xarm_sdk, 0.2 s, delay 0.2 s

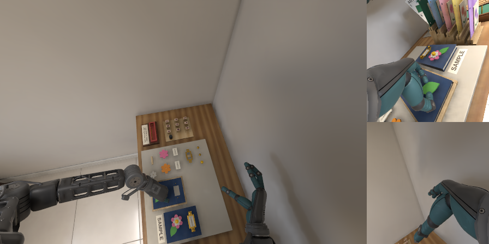R 372 -126 343, 62 68 -38, 77 -44 46, 96, tips 15 -12 123, 21 106 124, 4 106 125, -13 107 122. L 240 146 59, -5 -1 -100, 8 100 -2, 16, tips 16 -22 107, 18 -61 109, 6 -44 64, -11 -43 57. Base. Camera 223 21 901, 48 15 -87, 31 -95 0
right.set_servo_cartesian([372.0, -125.5, 342.6, 129.7, -53.1, 103.9])
right.set_gripper_position(850)
right.move_thumb(14.9, -12.0, 123.1)
right.move_index(21.1, 105.6, 124.2)
right.move_middle(3.9, 106.3, 125.3)
right.move_ring(-12.5, 106.7, 121.6)
left.set_servo_cartesian([240.5, 146.0, 59.4, -179.0, -2.6, 175.3])
left.set_gripper_position(138)
left.move_thumb(15.9, -22.1, 107.5)
left.move_index(18.3, -61.0, 109.1)
left.move_middle(6.1, -44.3, 64.5)
left.move_ring(-10.5, -42.6, 57.0)
base.move(0.0, 0.0, 0.0)

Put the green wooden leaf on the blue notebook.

right.set_servo_cartesian([372.0, -125.6, 342.6, 129.7, -53.1, 103.9])
left.set_servo_cartesian([240.5, 145.0, 46.2, -179.1, -2.9, 176.5])
left.set_gripper_position(4)
left.move_thumb(15.1, -24.9, 105.5)
left.move_index(19.3, -54.9, 106.3)
left.move_middle(6.1, -44.3, 64.4)
left.move_ring(-10.6, -42.6, 57.1)
base.move(-0.2, -0.1, 0.0)
